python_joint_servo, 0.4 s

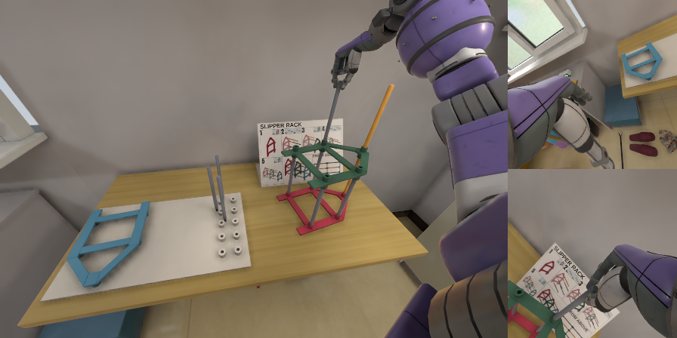R joints 114 72 -49 57 73 -88 -13, 488 -603 454, 5 -1 -100, 99 -14 5, 0, tips 13 38 124, 19 59 125, 7 45 63, -10 43 56. L joints -2 60 71 125 83 -105 7, 295 457 366, 0 0 -100, -100 0 0, 96, tips 15 12 123, 21 -106 124, 4 -106 125, -13 -107 122. Torso joints 471. Base. Head -34 38. Camera 138 -48 592, 65 -44 -61, -56 -83 0
right.servo_j([1.993, 1.264, -0.858, 1.000, 1.283, -1.532, -0.221])
right.gripper.move(0.000)
right.move_thumb(0.013, 0.038, 0.124)
right.move_index(0.019, 0.059, 0.125)
right.move_middle(0.007, 0.045, 0.063)
right.move_ring(-0.010, 0.043, 0.056)
left.servo_j([-0.027, 1.052, 1.247, 2.188, 1.446, -1.832, 0.124])
left.gripper.move(0.096)
left.move_thumb(0.015, 0.012, 0.123)
left.move_index(0.021, -0.106, 0.124)
left.move_middle(0.004, -0.106, 0.125)
left.move_ring(-0.013, -0.107, 0.122)
torso.move(0.471)
base.move(0.000, 0.000, 0.000)
head.move(-0.593, 0.663)

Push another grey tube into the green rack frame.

right.servo_j([1.968, 1.276, -0.859, 1.009, 1.297, -1.516, -0.220])
right.move_thumb(0.021, 0.059, 0.116)
right.move_index(0.019, 0.039, 0.117)
right.move_middle(0.007, 0.045, 0.062)
left.servo_j([-0.027, 1.055, 1.245, 2.189, 1.446, -1.830, 0.129])
